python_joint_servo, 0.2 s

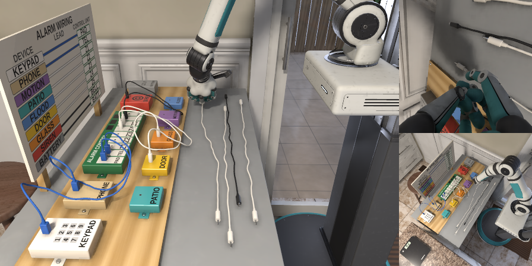R joints 6 39 118 -69 41 1, 503 -197 890, 0 -62 -79, 59 64 -50, 21, tips 0 32 87, 13 -4 147, -4 -9 126, -8 11 146, 18 5 103. Torso joints 734. Base. Camera 459 944 1377, 4 -87 -49, -100 -4 -1
arm.servo_j([0.098, 0.688, 2.067, -1.202, 0.716, 0.025])
arm.gripper.move(0.021)
arm.move_thumb(0.000, 0.032, 0.087)
arm.move_index(0.013, -0.004, 0.147)
arm.move_middle(-0.004, -0.009, 0.126)
arm.move_ring(-0.008, 0.011, 0.146)
arm.move_little(0.018, 0.005, 0.103)
torso.move(0.734)
base.move(0.000, 0.000, 0.000)

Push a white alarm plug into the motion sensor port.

arm.servo_j([0.113, 0.706, 2.059, -1.225, 0.707, 0.037])
arm.gripper.move(0.026)
arm.move_thumb(0.000, 0.028, 0.100)
arm.move_middle(-0.012, -0.016, 0.112)
arm.move_ring(-0.009, 0.012, 0.146)
arm.move_little(0.020, 0.006, 0.093)
